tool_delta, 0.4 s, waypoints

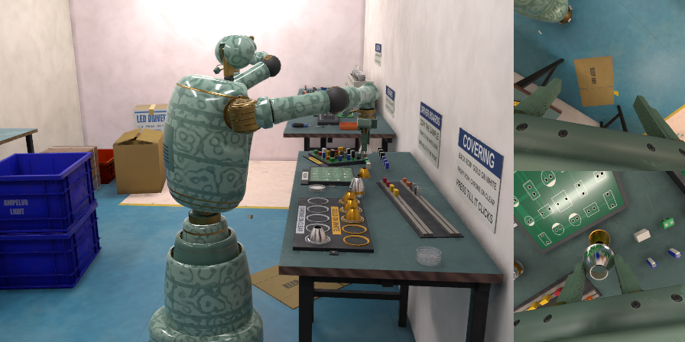R 426 440 1967, 1 100 -1, 37 1 93, 42. L -121 292 2471, 0 100 0, -33 0 95, 110. Base. Camera 564, 0 26 97, 100 2 0

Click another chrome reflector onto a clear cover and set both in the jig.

R500501500500500500494 L500500500 B489481500
